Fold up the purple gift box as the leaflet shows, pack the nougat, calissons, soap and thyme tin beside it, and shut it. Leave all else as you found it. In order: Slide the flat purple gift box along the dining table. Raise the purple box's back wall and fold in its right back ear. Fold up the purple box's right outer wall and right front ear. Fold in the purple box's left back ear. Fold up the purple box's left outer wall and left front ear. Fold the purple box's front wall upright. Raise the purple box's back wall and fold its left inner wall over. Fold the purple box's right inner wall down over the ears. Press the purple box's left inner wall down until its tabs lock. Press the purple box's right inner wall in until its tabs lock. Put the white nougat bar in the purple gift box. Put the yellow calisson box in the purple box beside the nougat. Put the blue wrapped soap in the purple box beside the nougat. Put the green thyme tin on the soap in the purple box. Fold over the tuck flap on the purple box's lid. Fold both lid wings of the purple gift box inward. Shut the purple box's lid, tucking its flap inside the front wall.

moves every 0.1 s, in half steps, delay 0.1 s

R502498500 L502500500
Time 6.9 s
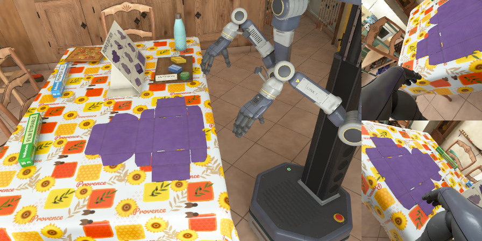C538 R530659543500600500409500459096t515488623i521606624m504606625r487607622l472604602e597664533 L551675458500600500591500541096t515512623i521394624m504394625r487393622l472396602e633664434

B501500495
L502498500 B502499483
B503498467
B505496452
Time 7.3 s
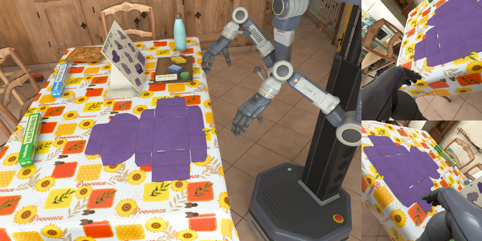C538 R532659548500600500407500464096t515488623i521606624m504606625r487607622l472604602e599664535 L548675463500600500593500536096t515512623i521394624m504394625r487393622l472396602e629664434

R502500502 B507496442
B507495436
B507495433
B507495436
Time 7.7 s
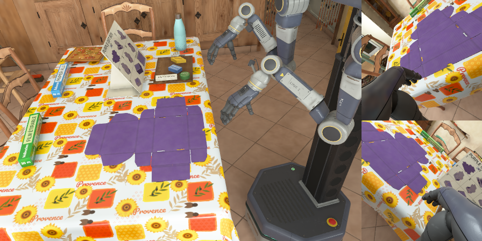C538 R542659568500600500402500482096t515488623i521606624m504606625r487607622l472604602e605664542 L541676481500600500598500518096t515512623i521394624m504394625r487393622l472396602e615664437

B506496443
B504497454
B503498469
B502499485
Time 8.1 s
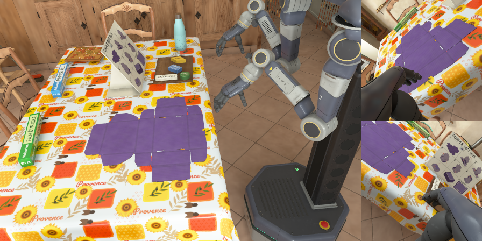C538 R552659582500600500400500497096t515488623i521606624m504606625r487607622l472604602e610664546 L538675495500600500600500503096t515512623i521394624m504394625r487393622l472396602e605664441

hold
hold
hold
hold
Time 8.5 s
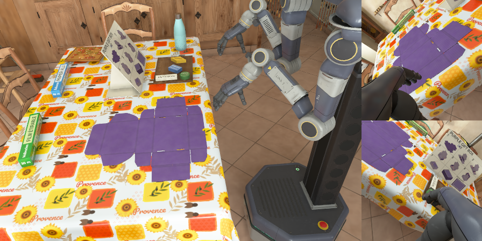C538 R552659582500600500400500497096t515488623i521606624m504606625r487607622l472604602e610664547 L538675496500600500600500503096t515512623i521394624m504394625r487393622l472396602e604664441

hold
E504499
E524496
E554491
E585486
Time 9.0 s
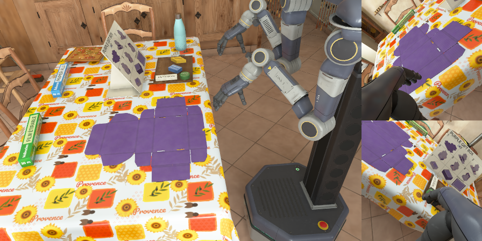C538 R552659582500600500400500497096t515488623i521606624m504606625r487607622l472604602e610664547 L538675496500600500600500503096t515512623i521394624m504394625r487393622l472396602e604664441

E602483
E600484
E577487
E545493
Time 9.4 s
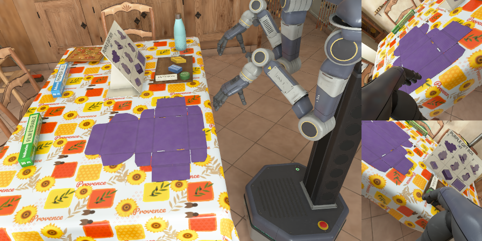C538 R552659582500600500400500498096t515488623i521606624m504606625r487607622l472604602e610664547 L538675496500600500600500502096t515512623i521394624m504394625r487393622l472396602e604664441

hold
hold
hold
hold
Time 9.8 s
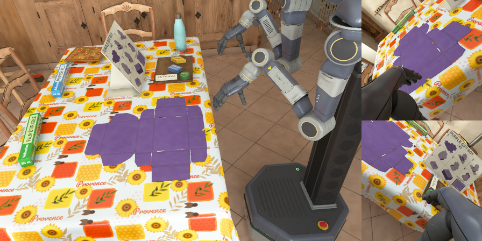C538 R552659582500600500400500498096t515488623i521606624m504606625r487607622l472604602e610664547 L538675496500600500600500502096t515512623i521394624m504394625r487393622l472396602e604664441

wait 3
L498498504502502500500
L492496514504504498500
L483494524504506498500
L475490531506508498500e464494515
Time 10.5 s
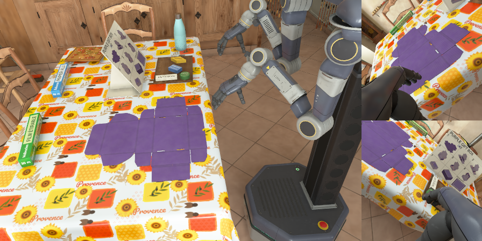C538 R552659582500600500400500498096t515488623i521606624m504606625r487607622l472604602e610664547 L537675498501600502600499500096t515512623i521394624m504394625r487393622l472396602e603664442

L465486537508512498500e452492515
L455482539510514498500e442488515
L447476539510514498500e432482512
L435472532508516498500e422474506
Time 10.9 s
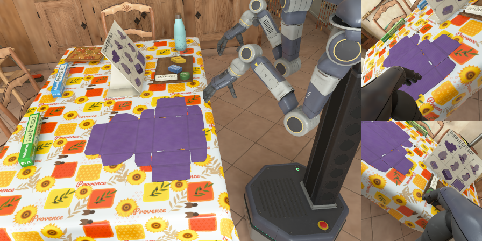C538 R552659582500600500400500498096t515488623i521606624m504606625r487607622l472604602e610664547 L526671508504600508599497490096t515512623i521394624m504394625r487393622l472396602e589661446

L425470520506516498500e414468496
L416468504504514500500e410460484
L410468486502510500500e411452470
L405468464498508498500e413444456
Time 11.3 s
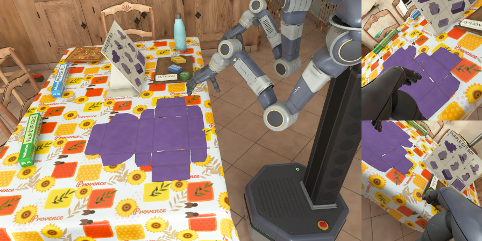C538 R552659582500600500400500497096t515488623i521606624m504606625r487607622l472604602e610664547 L507664510506599510598496479096t515512623i521394624m504394625r487393622l472396602e569652443

L401470440496504498500e419438444
L402470418494500498500e430432430
L408472398494496496500e440428423
L415472382494492496500e454426419
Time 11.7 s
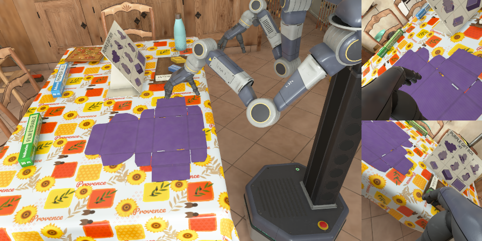C538 R552659582500600500400500498096t515488623i521606624m504606625r487607622l472604602e610664546 L486658493509599505597492479096t515512623i521394624m504394625r487393622l472396602e553637429

L423470370494488496500e466426417
L435470364494484496500e478428421
L447470367494484496500e490432428
L459470375494484498500e498436436
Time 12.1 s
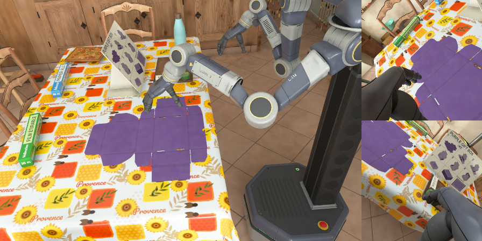C538 R552659582500600500400500498096t515488623i521606624m504606625r487607622l472604602e610664547 L470652463513599501599488490096t515512623i521394624m504394625r487393622l472396602e548621411

L469474387496484498500e503446446
L478478405498486498500e505458458
L488480428498490500500e505470470
L493486454498492500500e504478480
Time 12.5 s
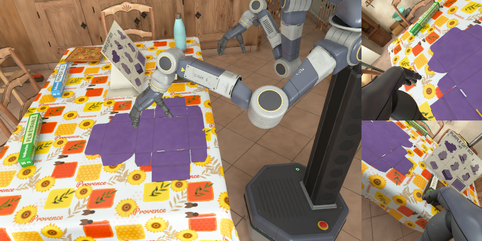C538 R552659582500600500400500498096t515488623i521606624m504606625r487607622l472604602e610664546 L465648443514599501599486499096t515512623i521394624m504394625r487393622l472396602e549612402

L498494480
hold
L502498500
hold
hold
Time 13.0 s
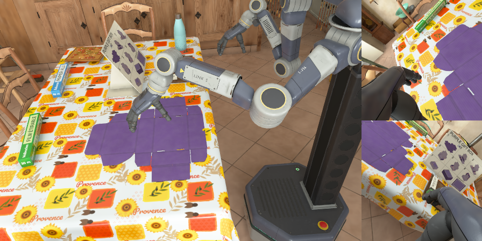C538 R552659582500600500400500498096t515488623i521606624m504606625r487607622l472604602e610664547 L464647439514599500599486502096t515512623i521394624m504394625r487393622l472396602e549609400

hold
hold
L506498502
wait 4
R496500500500498500500
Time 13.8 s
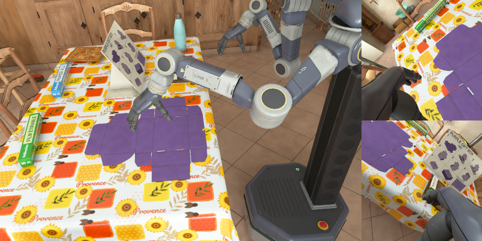C538 R552659582500600500400500498096t515488623i521606624m504606625r487607622l472604602e610664547 L465646439514599500599486502096t515512623i521394624m504394625r487393622l472396602e549610399

R484502500498496500500
R472502499496494500500
R460502499496492498500
R450504497496490496500
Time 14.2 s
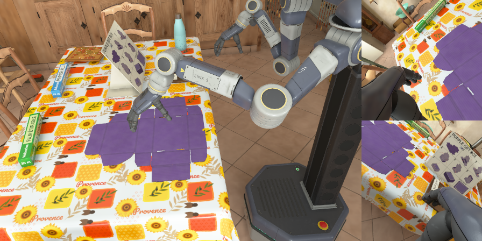C538 R546659581501600498400501493096t515488623i521606624m504606625r487607622l472604602e610663553 L465646439514599500599486502096t515512623i521394624m504394625r487393622l472396602e549610399

R438506492496490496500
R428506486494488496500
R422506480494488494500e470478571
R417508474496490492500e462470575
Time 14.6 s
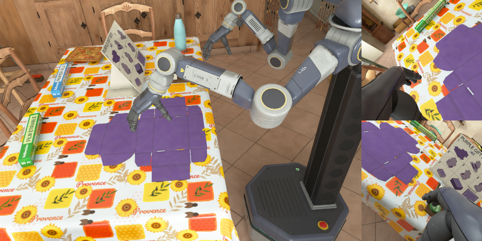C538 R530661579507600494401506484096t515488623i521606624m504606625r487607622l472604602e604660568 L464646439514599500599486502096t515512623i521394624m504394625r487393622l472396602e549610399

R411506468498492490500e448464575
R407504460498492490500e434456570
R407502454500496490500e424450562
R407500452502500490500e419442552
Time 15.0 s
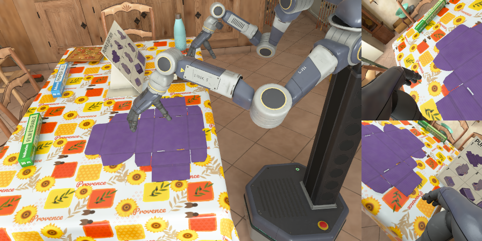C538 R510662570516598494403515478096t515488623i521606624m504606625r487607622l472604602e590650584 L464647439514599500599486502096t515512623i521394624m504394625r487393622l472396602e549610399

R407496450504502492500e413436540
R411490450506504494500e411432528
R413484450506508498500e412428516
R415476452506510500500e416426504
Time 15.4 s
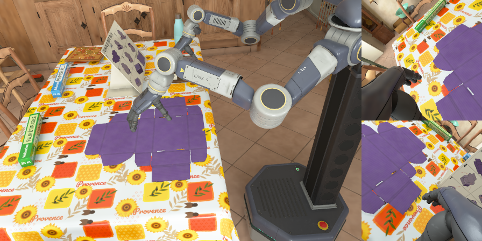C538 R492661561522597497404521481096t515488623i521606624m504606625r487607622l472604602e575639590 L464647439514599500599486502096t515512623i521394624m504394625r487393622l472396602e549610399

R421470454506510502500e420428492
R427466454506512506500e428432484
R435464458506512508500e438436480
R443462465504510508500e451444479
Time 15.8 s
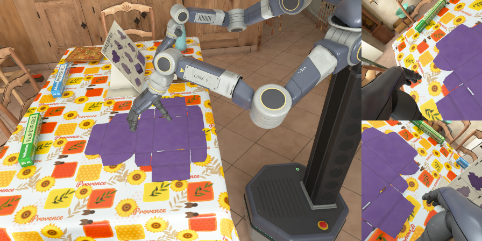C538 R472654550520598500402520491096t515488623i521606624m504606625r487607622l472604602e555619588 L464646439514599500599486502096t515512623i521394624m504394625r487393622l472396602e549610399

R453464471502510508500e459454477
R465470475502508508500e468464479
R476476481502506506500e480472486
R486484490500504504500e486482490
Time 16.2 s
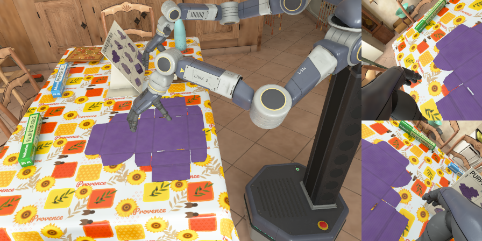C538 R463647544515599501401515498096t515488623i521606624m504606625r487607622l472604602e548611584 L464646439514599500599486502096t515512623i521394624m504394625r487393622l472396602e549609399

R496492496
hold
hold
hold
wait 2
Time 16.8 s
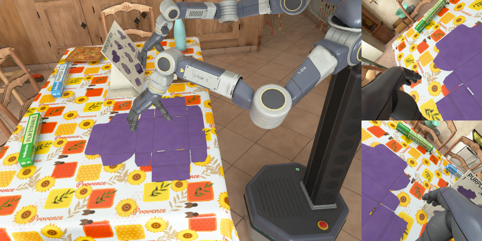C538 R462646543514599500401514498096t515488623i521606624m504606625r487607622l472604602e547610583 L464646439514599500599486502096t515512623i521394624m504394625r487393622l472396602e549610399

R504498500
hold
R504498500
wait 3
R502504500 L502504500
R502514500e498514498 L502514500e498512504
R502524500e498528498 L504524500e498526504
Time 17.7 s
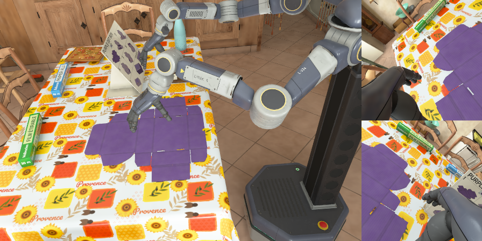C538 R462648543514599500401514498096t515488623i521606624m504606625r487607622l472604602e547611584 L464648439514599500599486502096t515512623i521394624m504394625r487393622l472396602e550611399

R502534500e498538498 L502534498e498536504
R502544500e500544498 L502544500e498542504
R502552500e500548498 L502554500e500548504
R502550500e500548498 L502550500e500548504
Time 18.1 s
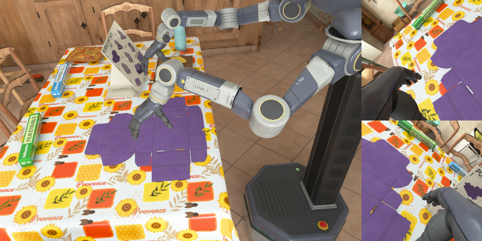C538 R462657543514599500401514498096t515488623i521606624m504606625r487607622l472604602e547618584 L464657439514599500599486502096t515512623i521394624m504394625r487393622l472396602e550618399

R502542500e498544498 L502540500e498544504
R504540500e498544498 L504540500e498542504
R504538500e498542498 L504538500e498540504
R502538500e498540498 L502538498e498540504
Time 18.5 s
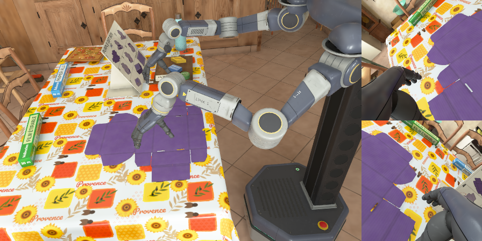C538 R463668544514599500401514498096t515488623i521606624m504606625r487607622l472604602e548631584 L465668439514599500599486502096t515512623i521394624m504394625r487393622l472396602e550630399

R502538500e498540496 L502538500e496540504
R502538498e498540496 L502540500e498540504
R502538498e498538496 L502538500e498538504
R502538500e498538498 L502536500e498536504
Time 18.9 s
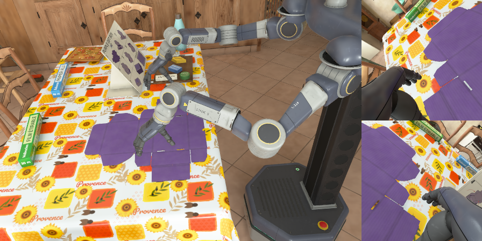C538 R463677543514599500401514498096t515488623i521606624m504606625r487607622l472604602e548640583 L465677439514599500599486502096t515512623i521394624m504394625r487393622l472396602e550639399

R502536500e498538498 L502534500e496536504
R502536500e498540498 L502538500e498540504
R502536500e498540498 L502538500e498540504
R502538500e498540498 L502536500e498538504
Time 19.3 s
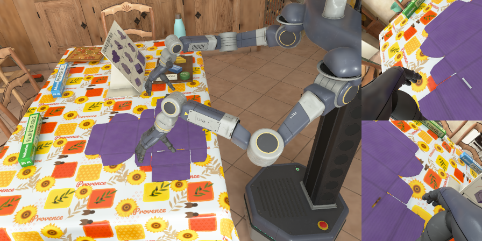C538 R463686544514599500401514498096t515488623i521606624m504606625r487607622l472604602e548649583 L464686439514599500599486502096t515512623i521394624m504394625r487393622l472396602e550648399

R502532500e498536498 L502530500e496536502
R502522500e496528498 L502522500e496528502
R502508500 L504510500
hold
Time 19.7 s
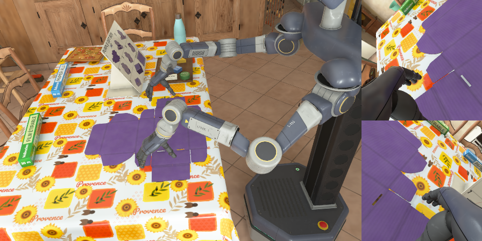C538 R462691544514599500401514498096t515488623i521606624m504606625r487607622l472604602e547654584 L464691439514599500599486502096t515512623i521394624m504394625r487393622l472396602e549654399

hold
hold
hold
R502526498 L502526498
R504548496500498502500 L504548496
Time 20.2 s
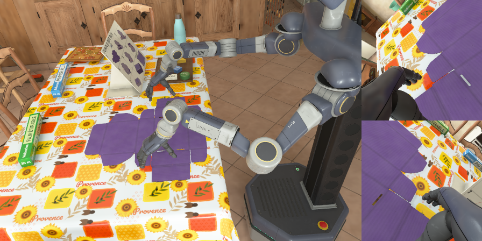C538 R462691543514599500401514498096t515488623i521606624m504606625r487607622l472604602e548656583 L465691439514599500599486502096t515512623i521394624m504394625r487393622l472396602e550655399

R504546496 L506546496
R506532498 L508532498
R510520500 L510520500
R514514500 L512512500
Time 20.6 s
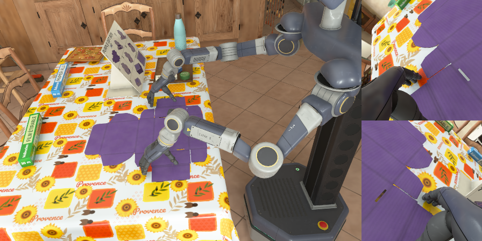C538 R463700543513599500401513497096t515488623i521606624m504607625r487607622l472604602e550660584 L466700438513599501599487502096t515512623i521394624m504393625r487393622l472396602e552660399

R520512500 L520512500
R528512501m500496501 L528510501m500503501
R530510501m500493502 L528508499m500506502
R528510501m500490503 L526508499m500508502
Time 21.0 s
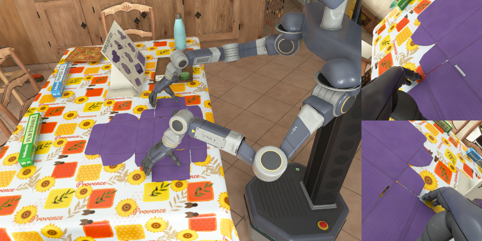C538 R467701543511599500401511497096t515488623i521606624m504613623r487607622l472604602e553663586 L469701439512599500599488502096t515512623i521394624m504388624r487393622l472396602e555662396

R536508499m500489503e512504512 L534508499m500509503
R548508497m500488503e520508518 L548508497m500510503e520508480
R562510498m500488503e526516521 L562508496m500511503e529512475
R572510496m501488503e532520521 L572508496m500511502e535518475
